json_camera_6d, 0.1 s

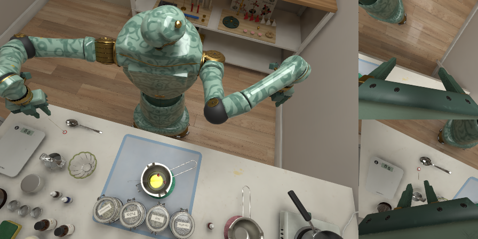R -544 -23 759, -10 42 90, 93 -29 24, 30. L 367 -75 824, -9 44 90, 99 11 4, 110. Base. Camera 913, 9 -44 -89
{"right": {"position": [-0.544, -0.023, 0.759], "rotation": [-0.360, -0.859, 0.365, 0.928, -0.287, 0.239], "gripper": 0.030}, "left": {"position": [0.367, -0.075, 0.824], "rotation": [0.080, -0.892, 0.444, 0.993, 0.109, 0.041], "gripper": 0.110}, "base": [0.000, 0.000, 0.000]}

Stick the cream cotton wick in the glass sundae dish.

{"right": {"position": [-0.544, -0.009, 0.789], "rotation": [-0.359, -0.859, 0.366, 0.928, -0.287, 0.238], "gripper": 0.030}, "left": {"position": [0.367, -0.074, 0.824], "rotation": [0.080, -0.892, 0.445, 0.993, 0.109, 0.041], "gripper": 0.110}, "base": [0.000, 0.000, 0.000]}
